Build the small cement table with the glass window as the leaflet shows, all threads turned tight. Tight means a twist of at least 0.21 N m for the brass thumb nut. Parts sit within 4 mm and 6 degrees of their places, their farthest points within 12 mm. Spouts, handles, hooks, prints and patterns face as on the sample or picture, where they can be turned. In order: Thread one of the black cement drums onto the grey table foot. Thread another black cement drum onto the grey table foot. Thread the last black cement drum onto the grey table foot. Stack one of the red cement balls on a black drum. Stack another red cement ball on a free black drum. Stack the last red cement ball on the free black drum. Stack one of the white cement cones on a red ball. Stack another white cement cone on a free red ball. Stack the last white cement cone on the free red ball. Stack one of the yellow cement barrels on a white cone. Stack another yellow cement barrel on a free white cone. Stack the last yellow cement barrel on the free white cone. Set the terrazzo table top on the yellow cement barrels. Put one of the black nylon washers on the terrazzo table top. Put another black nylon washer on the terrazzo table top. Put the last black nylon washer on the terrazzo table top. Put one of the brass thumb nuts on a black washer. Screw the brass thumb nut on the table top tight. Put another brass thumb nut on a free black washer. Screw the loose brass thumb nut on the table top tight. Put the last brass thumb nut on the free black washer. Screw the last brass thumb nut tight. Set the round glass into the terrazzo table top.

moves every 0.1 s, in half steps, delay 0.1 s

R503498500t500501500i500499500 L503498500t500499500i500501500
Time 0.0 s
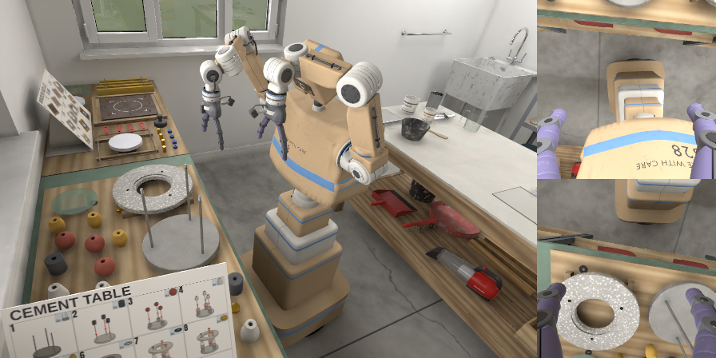C536 R463646509500600500554500416126t500426646i500574647e484575563 L516630474500600500446500584126t500575646i500426647e568568453

R503498500500474500500t500512500i500488500 Lt500488500i500512500
R503498500500432500500
R503498500500404500500t500511499i500489499e504498499 Lt500489500i500511500
R503496500500396500500t500507499i500490499e498502497 Lt500493500i500511500
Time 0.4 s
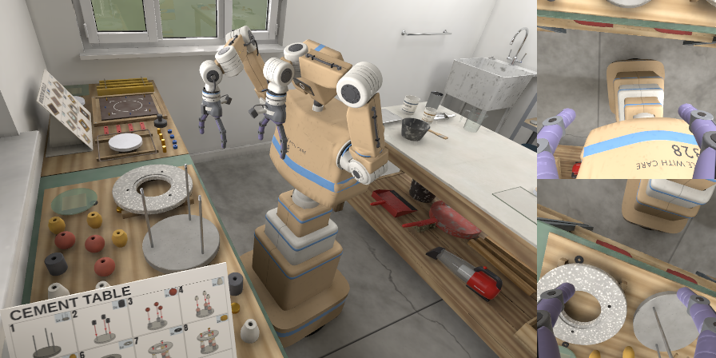C536 R463646509500600500583500444107t500438646i500561647e485574563 L516630474500600500446500584108t500562646i500438647e568568453

R501498502500398500500t500506500i500489500 Lt500494500i500511500
R501498502500398500500t500505500i500488500e500502497 Lt500495500i500511500
R504498502500396500500t500506500i500488500e498504497 Lt500494500i500511500
R503498500500396500500t500507500i500495500 Lt500493500i500509500
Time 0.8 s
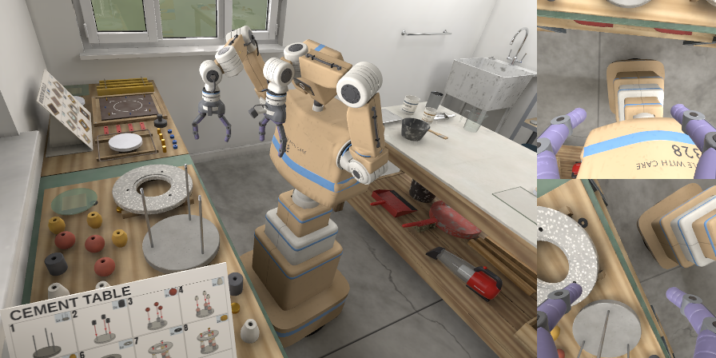C536 R463646509500600500599499516086t500445646i500548647e484574563 L516630474500600500446500584088t500555646i500451647e568568453

R503498500498396501500t500508500i500495500e500500497 Lt500492500i500504500
R503496500498396501500t500508500e495504496 Lt500492500i500503500
R503498500500396500500t500499500i500494500e494504495 Lt500503500
R501498502500394500500t500509500i500479497 Lt500496500i500515499
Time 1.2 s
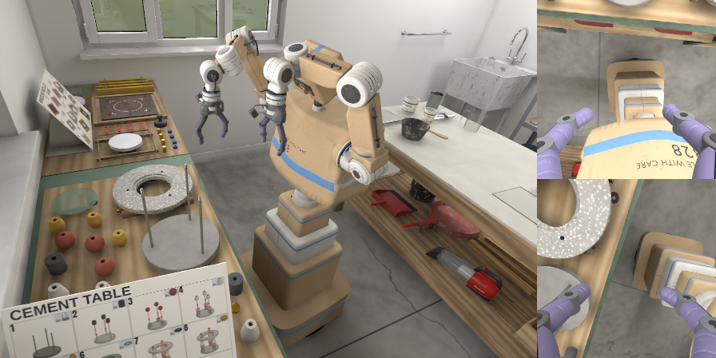C536 R463646509500600500561500579073t500453646i500543647e484574563 L516630474500600500446500584075t500547647i500456647e568568453

R503498500500394500500t500502500i500499500e500500497 Lt500498500i500501500
R503496500500396500500t500503500i500505500e496504495 Lt500495500
R503498500500398500500t500499500 Li500499500
R503498500498398501500e500502497 Li500497500
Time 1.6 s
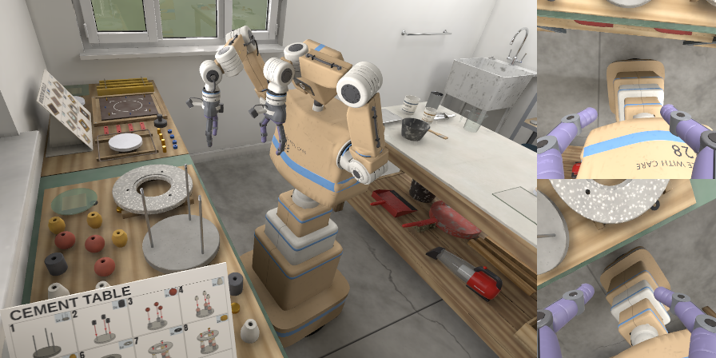C536 R463646509500600500489500599068t500456646i500541646e485574563 L516630474500600500446500584069t500545647i500459647e568568453

R504496502498424501500
R501498502500462500500
R501498502
hold
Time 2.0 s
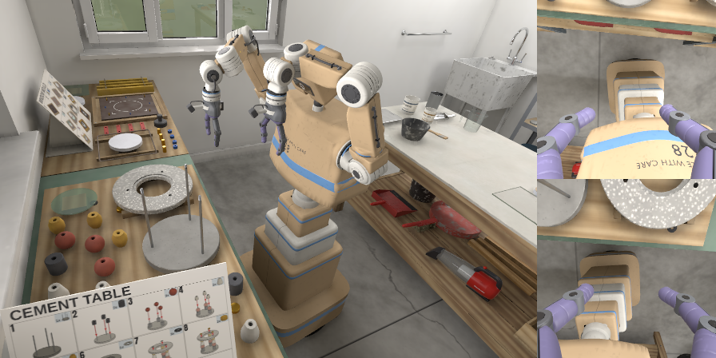C536 R463646509500600500455500589070t500456646i500543646e485574563 L516630474500600500446500584070t500544647i500458647e568569453

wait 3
R506496501 L506496501
hold
R504496502
hold
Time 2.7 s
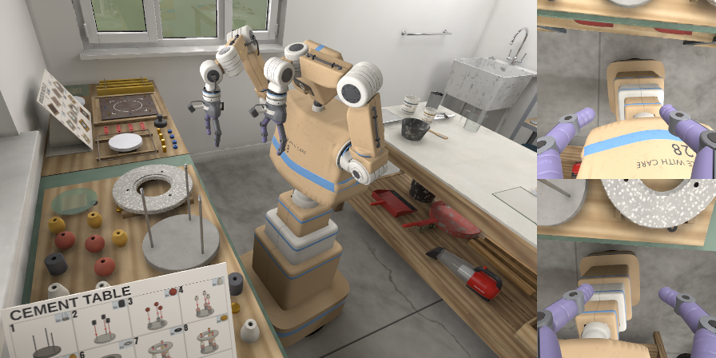C536 R464646509500600500455500589070t500456646i500543646e485574563 L516630474500600500446500584071t500544647i500458647e569568453

hold
R498486501498500504500 L500506490500500503500
R490474503494500509500 L497514475496500505500t500495499i500509499
R466468508492496519500e500494520 L490528453493500510500t500496500i500502500
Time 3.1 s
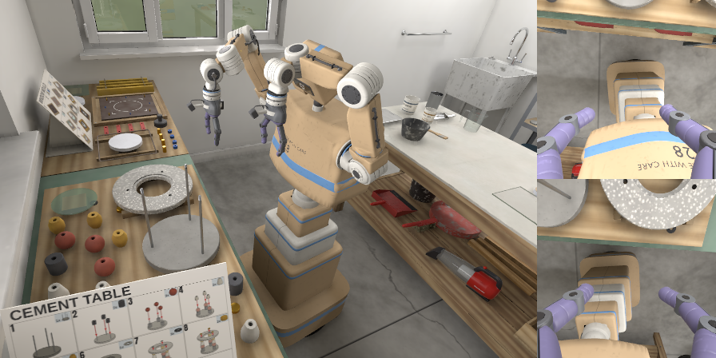C536 R462644509497600498455500589070t500456646i500543646e487573565 L515631471499600499446500584068t500543646i500459647e569569450

R442470516487494527500e488498534 L481540434491500514500t500493499i500511499e505512436
R424476522484494532500e479502553 L475548419487500520500t500499500i500498500
R417484529481492534500e467512567 L472550411485500524500t500501500
R412488536481490534500e462518576 L469554408485500524500
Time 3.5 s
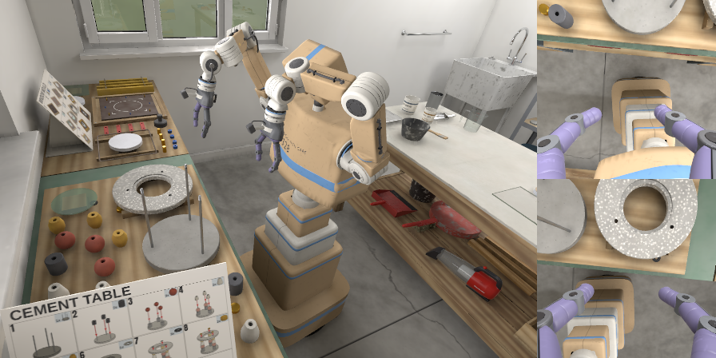C536 R447639513477596486451500587070t500456646i500543646e482573576 L510641455486599491446500584060t500539646i500463646e570572436

R413490540481492534500e456528578 L470554410485500524500
R412490546481494534500e458536584 L472554411485502524500
R411490551479494536500e457550589 L474556407485502524500
R412488556478494534500e464556592 L475558406485502524500
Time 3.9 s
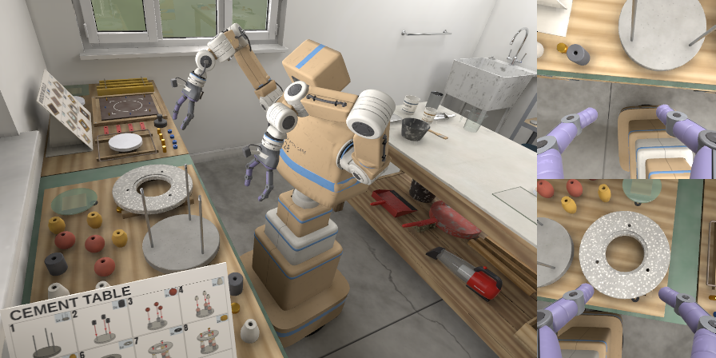C536 R425637523454583469445500584070t500456646i500543646e474581594 L502655433469593480447500585064t500541646i500460646e571579423

R414488559479496533500e465566591 L477560405485502524500
R424484562481500532500e475566583 L480560406483502525500
R435482561483504528500e482564573 L485562406483502528500
R456484545487504520500e488552551 L495566409483500528500
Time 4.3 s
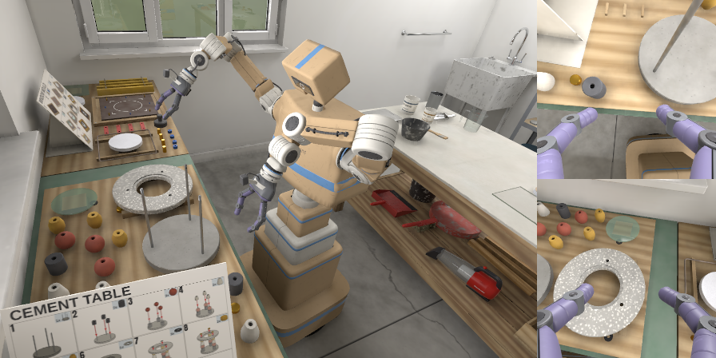C536 R410634534440569460445501583070t500456646i500543646e468595612 L497667416455585473448500586064t500541646i500460646e574589411

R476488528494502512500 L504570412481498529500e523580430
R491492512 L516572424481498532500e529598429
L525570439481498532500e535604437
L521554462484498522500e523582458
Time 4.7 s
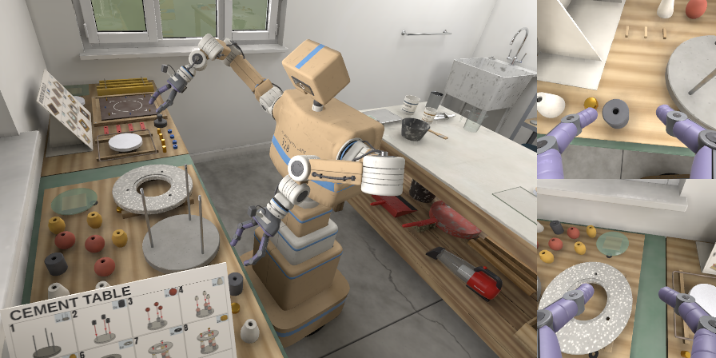C536 R406633538436564458445500584070t500456646i500543646e468599616 L499682400439570463447499585064t500541646i500460646e580607397

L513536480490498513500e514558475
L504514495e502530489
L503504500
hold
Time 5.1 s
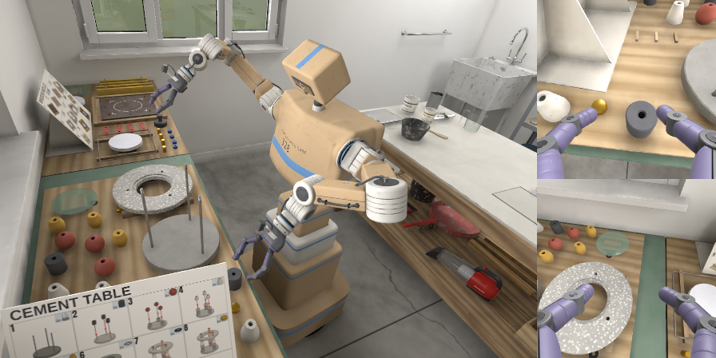C536 R406633538436564458446500584070t500456646i500543646e468598616 L500687397435564459447500585064t500541646i500460646e582614393

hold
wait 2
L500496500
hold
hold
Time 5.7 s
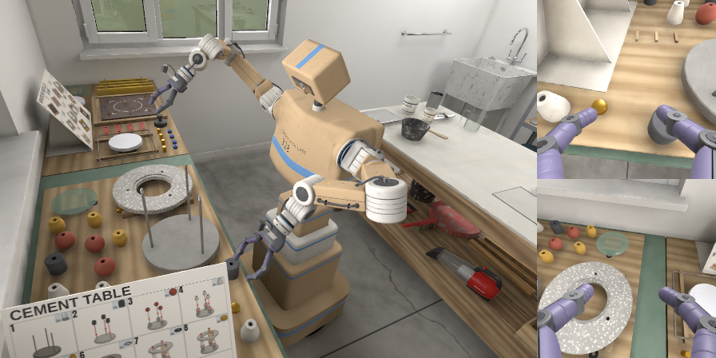C536 R406633538436564458446500584070t500456646i500543646e468598616 L500687397435564459447500585064t500541646i500460646e582614393

hold
L502488503
L502478506500504500500
L494468509502514499500
L485466514502524499500
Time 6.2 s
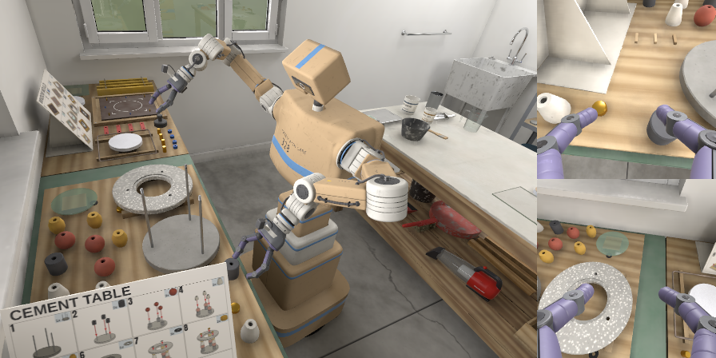C536 R406633538436564458446500584070t500456646i500543646e468598616 L500684398435565461449500586064t500541646i500460646e584613393

L481476524502530499500
L485492536502530499500
L496512548500522500500
L505526551500512503500
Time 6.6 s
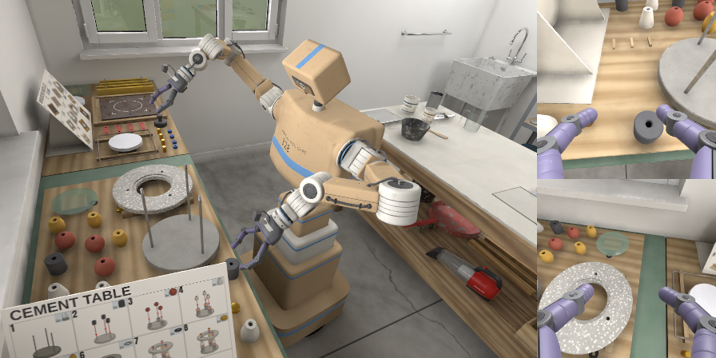C536 R406633538436564458446500584070t500456646i500543646e468598616 L496681406429566476468500595064t500541646i500460646e588616392

L506530535501504504500
L501522514
L501512504
hold
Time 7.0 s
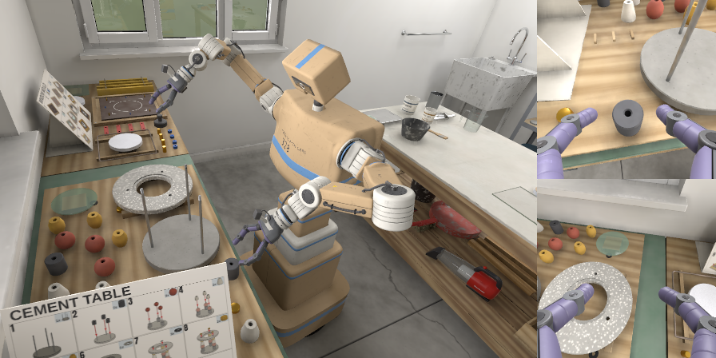C536 R406633538436564458446500584070t500456646i500543646e468598616 L496687410427564477470499595064t500541646i500460646e586619392

hold
hold
L497506500
L494518499
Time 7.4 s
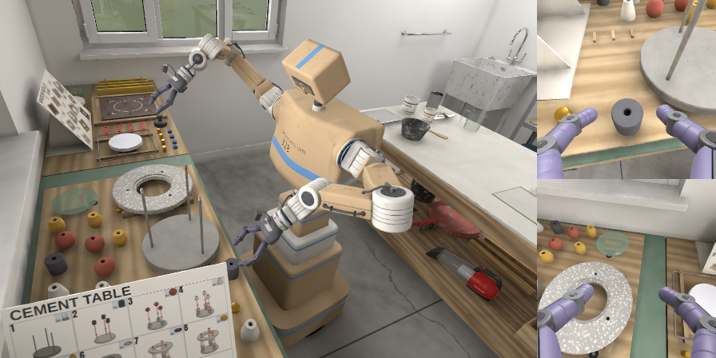C536 R406633538436564458446500584070t500456646i500543646e468598616 L496687410427564477470499595064t500541646i500460646e586620391

L490532497
L489538496e488528497
L489542496e486526498
L490538497
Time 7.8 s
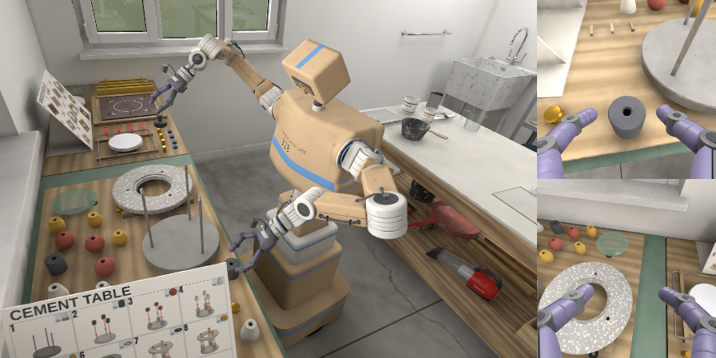C536 R406633538436564458446500584070t500456646i500543646e468598616 L493696409427565477470499595064t500541646i500460646e583625391

L490530497
L494522499
L499510498
hold
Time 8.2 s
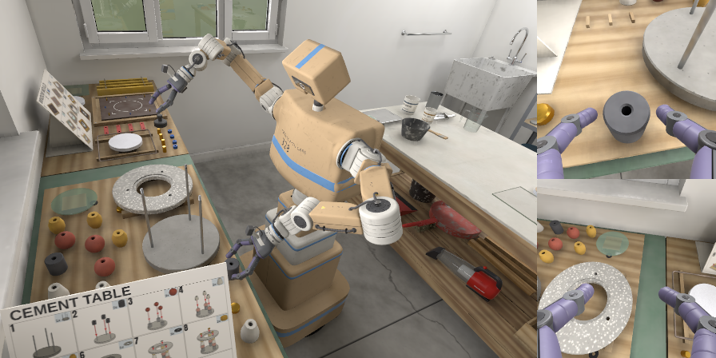C536 R406633538436564458446500584070t500456646i500543646e468598616 L492701409427564477470499595064t500541646i500460646e582629391

L503498500
hold
Lt500495500i500505500
hold
Lt500495500i500505500
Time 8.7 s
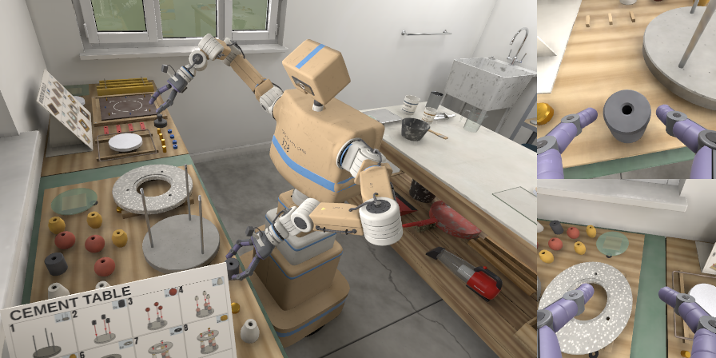C536 R406633538436564458446500584070t500456646i500543646e468598616 L492701409427564477470499595060t500538646i500462647e582629391

Lt500495500i500505500
Lt500495500i500505500
Lt500495500i500505500
Lt500495500i500505500
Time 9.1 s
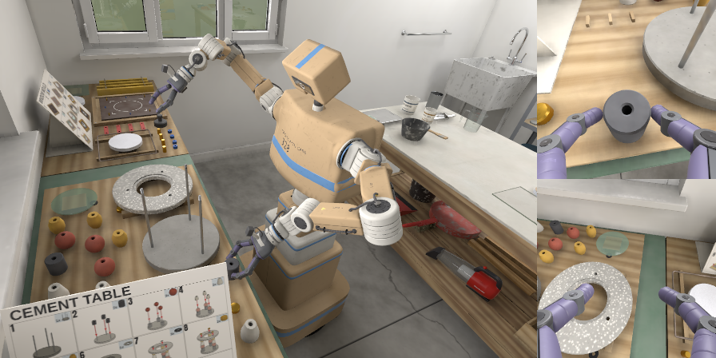C536 R406633538436564458446500584070t500456646i500543646e468598616 L492701409427564477470499595048t500532646i500468647e582629391

Lt500499500i500505500
Lt500496499i500506499
Lt500487496i500518495
Lt500478493i500529489
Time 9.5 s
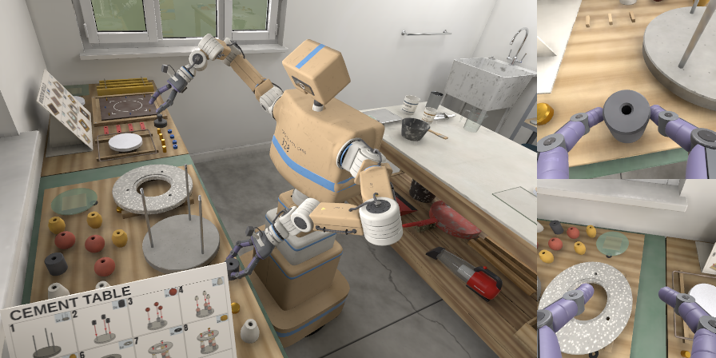C536 R406633538436564458446500584070t500456646i500543646e468598616 L492701409427564477470499595044t500530646i500470647e582629391

Lt500477492i500532488
Lt500477493i500532488
hold
hold
L501484504498502501500i500533488
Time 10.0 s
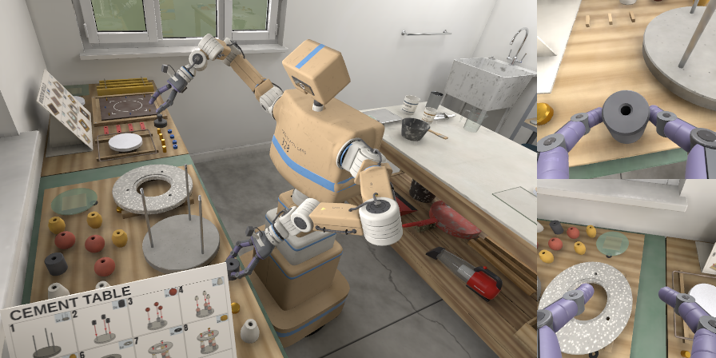C536 R406633538436564458446500584070t500456646i500543646e468598616 L492701409427564477470499595041t500529646i500471646e582629391

L497468510
L491442522500502500500
L485420534500504500500
R502498503 L478406544499506498500
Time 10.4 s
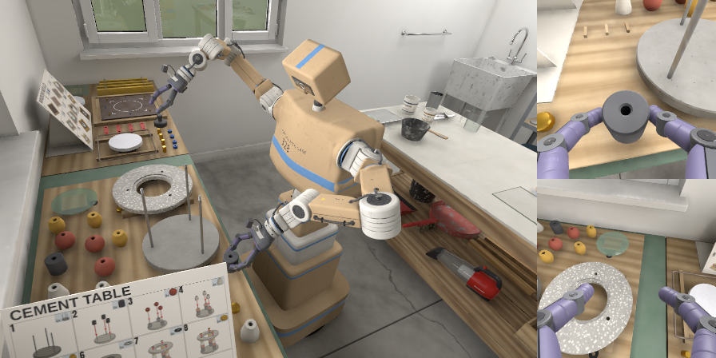C536 R406633538436564458446500584070t500456646i500543646e468598616 L490691413426564479472499596041t500528646i500471646e579621392

L473400550499506498500e457416537
L472400553500506500500e462416543
L473400555500506500500e470420547
L472398556500506500500
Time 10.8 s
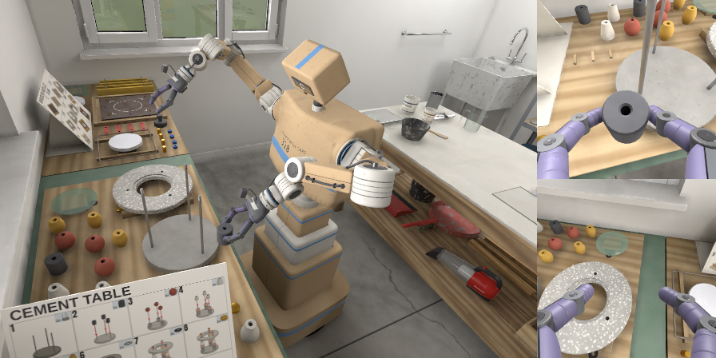C536 R406633538436564458446500584070t500456646i500543646e468599616 L484670424425564482476500597041t500528646i500471646e572604401

L472402553500504500500
L468398551500504500500
R503496500 L463398547498506501500
L458400541498506501500
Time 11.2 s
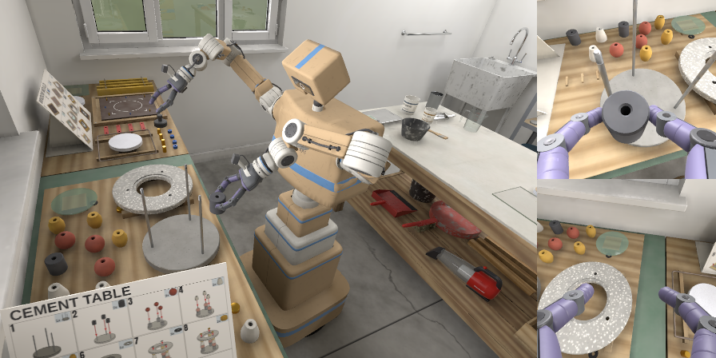C536 R406633538436564458446500584070t500456646i500543646e468599616 L476650434425564484480500598041t500528646i500471646e568591411

L455400536500504500500e483458550
L457408532500504500500e483464550
L461414531500504503500e480472547
L472440523e483484535
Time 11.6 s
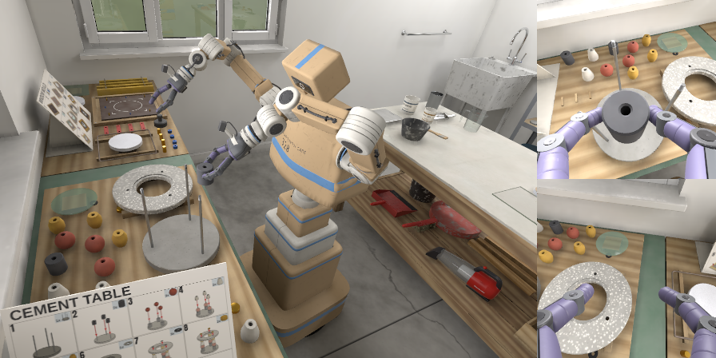C536 R406633538436564458446500584070t500456646i500543646e468599616 L467631442425565486483501598041t500528646i500471646e565583421

L482460513501502502500e488490524
L494480505
L502490499
hold
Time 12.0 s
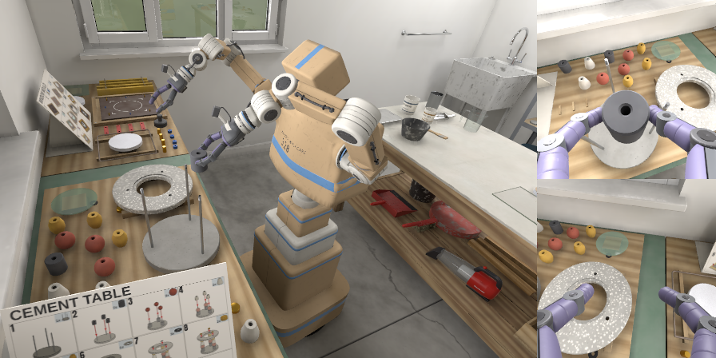C536 R406633538436564458446500584070t500456646i500543646e468599616 L464626444425565487484500599041t500528646i500471646e563582425

hold
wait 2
L504498499
L506500498
hold
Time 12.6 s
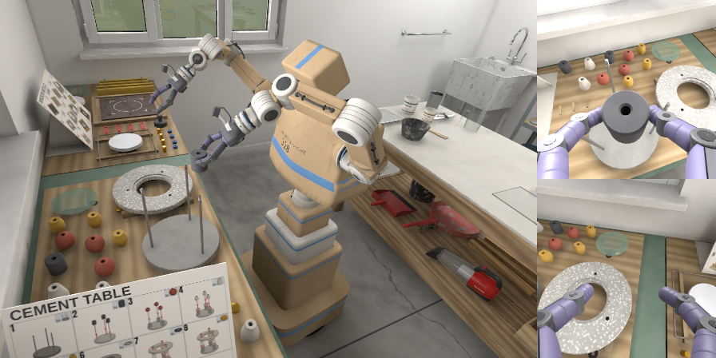C536 R406633538436564458446500584070t500456646i500543646e468599616 L464626443425564487484500599041t500528646i500471646e564582424

hold
hold
L494496509
L486498521
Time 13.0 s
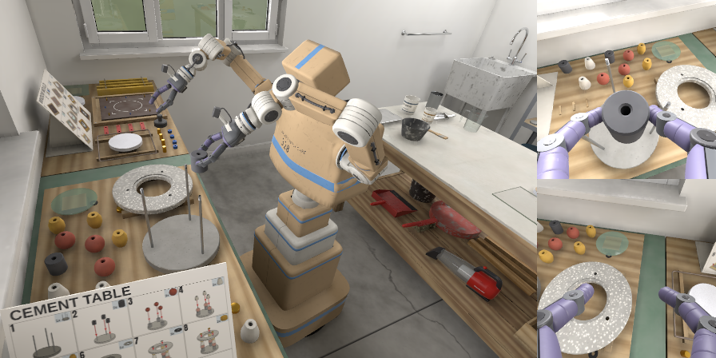C536 R406633538436564458446500584070t500456646i500543646e468599616 L464626444425564487483500599041t500528646i500471646e563582425

L473498537
L464500549
L459500555
L461502554
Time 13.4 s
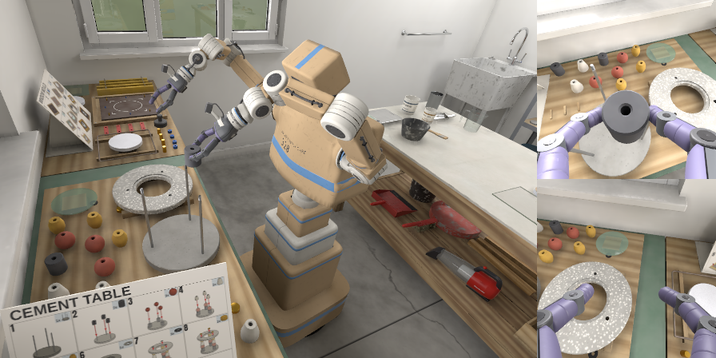C536 R406633538436564458446500584070t500456646i500543646e468599616 L456627453425565487483500599041t500528646i500471646e555582434

L469510543
L480522527
L491526512
L501524504
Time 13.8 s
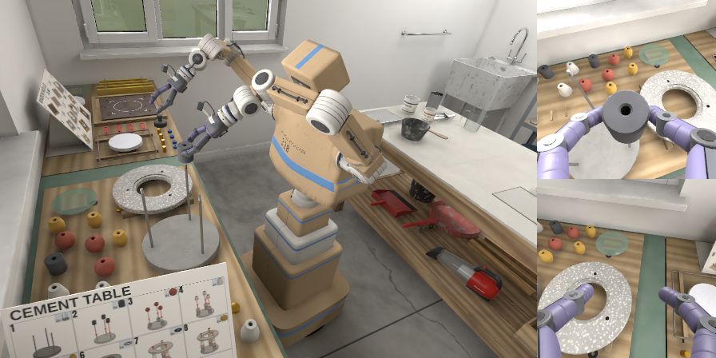C536 R406633538436564458446500584070t500456646i500543646e468599616 L450632460425564487483500599041t500528646i500471646e549584439

L504522499
L504522499
L504522499
L504526499
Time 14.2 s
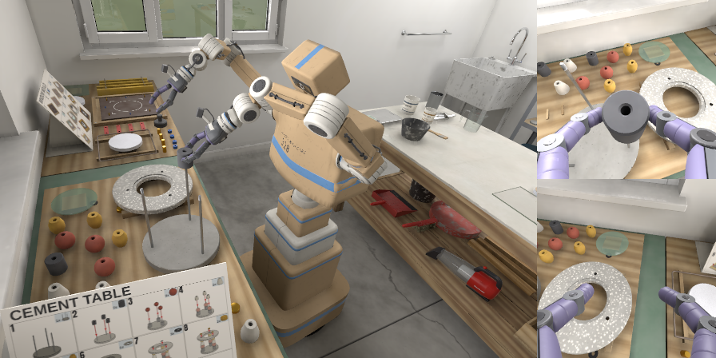C536 R406633538436564458446500584070t500456646i500543646e468599616 L450637460425564487483500599041t500528646i500471646e547586438

L504540499
L504556499
L504570499
L503572500
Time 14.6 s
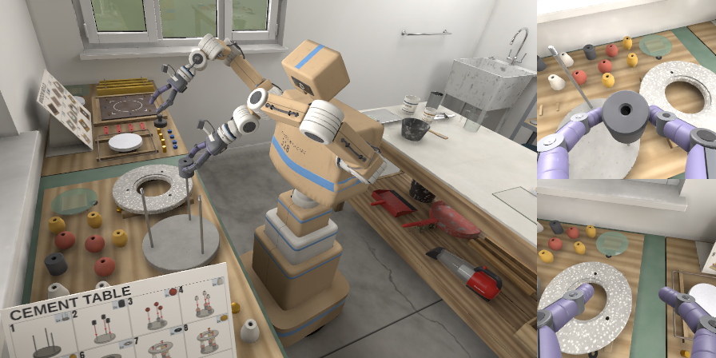C536 R406633538436564458446500584070t500456646i500543646e468599616 L450649460425564487483500599041t500528646i500471646e544591435

L503572500
L504572499
L504572499
L504574499
